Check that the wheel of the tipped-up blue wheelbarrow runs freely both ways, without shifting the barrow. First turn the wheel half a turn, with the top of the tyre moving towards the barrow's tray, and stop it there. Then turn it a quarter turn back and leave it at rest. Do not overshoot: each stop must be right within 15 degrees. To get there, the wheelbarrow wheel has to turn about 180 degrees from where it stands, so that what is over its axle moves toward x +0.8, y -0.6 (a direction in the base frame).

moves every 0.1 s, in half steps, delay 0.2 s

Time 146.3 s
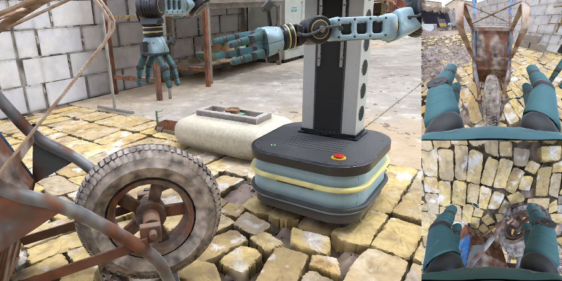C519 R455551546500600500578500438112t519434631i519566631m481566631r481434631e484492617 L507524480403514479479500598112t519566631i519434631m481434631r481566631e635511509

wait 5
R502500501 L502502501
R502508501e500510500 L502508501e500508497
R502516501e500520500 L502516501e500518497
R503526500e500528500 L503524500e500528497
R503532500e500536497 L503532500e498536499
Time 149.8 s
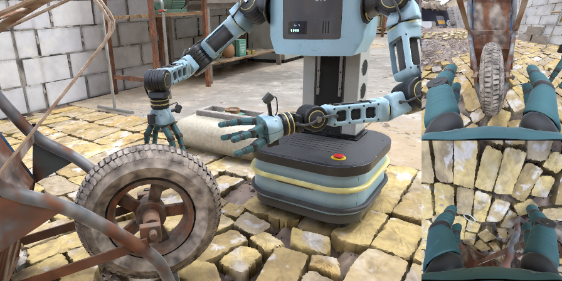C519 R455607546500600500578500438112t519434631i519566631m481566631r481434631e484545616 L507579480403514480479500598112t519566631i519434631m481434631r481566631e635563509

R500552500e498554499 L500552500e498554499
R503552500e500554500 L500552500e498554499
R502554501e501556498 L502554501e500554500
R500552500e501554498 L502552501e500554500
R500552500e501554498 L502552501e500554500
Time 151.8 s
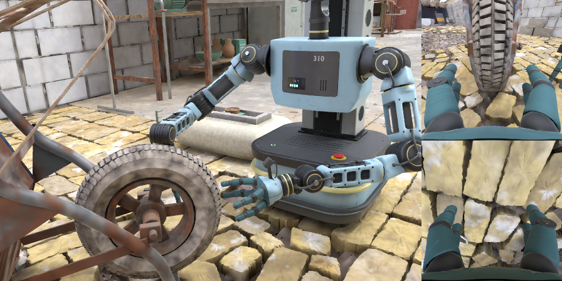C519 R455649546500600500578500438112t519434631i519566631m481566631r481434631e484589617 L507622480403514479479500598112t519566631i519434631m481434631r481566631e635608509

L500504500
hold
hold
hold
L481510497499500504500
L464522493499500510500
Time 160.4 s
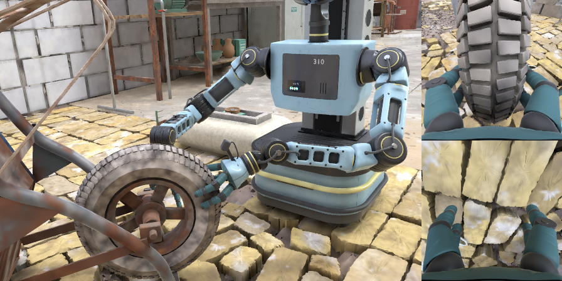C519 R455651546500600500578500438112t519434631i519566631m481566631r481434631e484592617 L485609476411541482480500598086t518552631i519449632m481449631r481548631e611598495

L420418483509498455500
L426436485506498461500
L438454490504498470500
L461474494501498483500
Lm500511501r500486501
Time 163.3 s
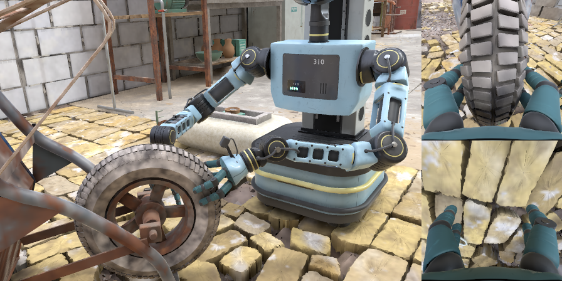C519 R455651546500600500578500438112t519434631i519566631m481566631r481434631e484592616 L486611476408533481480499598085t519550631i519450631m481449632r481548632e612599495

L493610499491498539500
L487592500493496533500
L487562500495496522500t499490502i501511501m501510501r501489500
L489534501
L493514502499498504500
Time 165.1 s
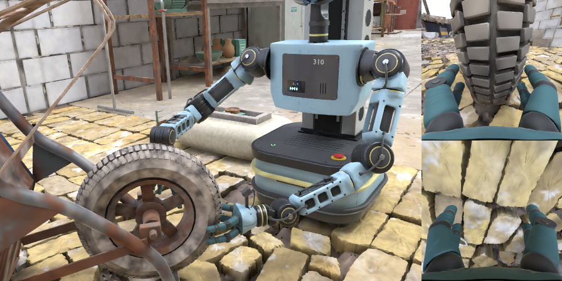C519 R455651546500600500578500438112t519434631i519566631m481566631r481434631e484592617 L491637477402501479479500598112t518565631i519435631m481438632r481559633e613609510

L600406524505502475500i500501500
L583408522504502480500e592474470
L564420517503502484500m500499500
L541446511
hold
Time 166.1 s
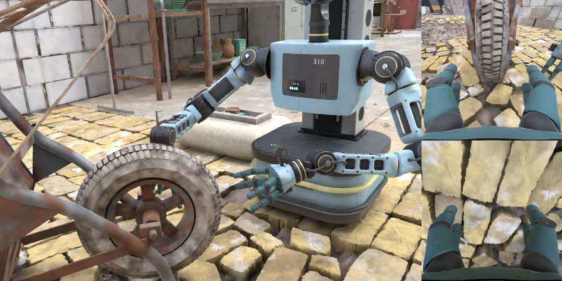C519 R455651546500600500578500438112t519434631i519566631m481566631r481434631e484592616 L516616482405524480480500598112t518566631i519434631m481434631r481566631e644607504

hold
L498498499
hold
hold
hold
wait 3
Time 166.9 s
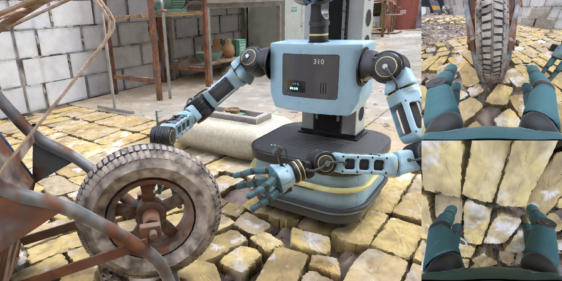C519 R455651546500600500578500438112t519434631i519566631m481566631r481434631e484592616 L516616482405524480480500598112t518566631i519434631m481434631r481566631e644607504

hold
hold
hold
hold
hold
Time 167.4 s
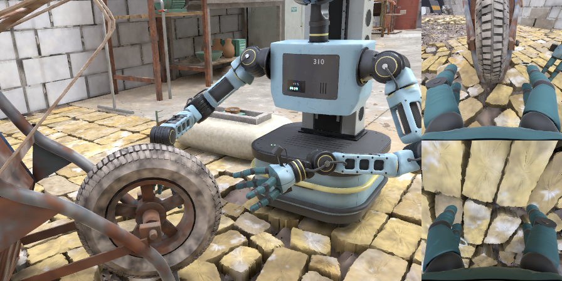C519 R455651546500600500578500438112t519434631i519566631m481566631r481434631e484592616 L516616482405524480480500598112t518566631i519434631m481434631r481566631e644607504

done
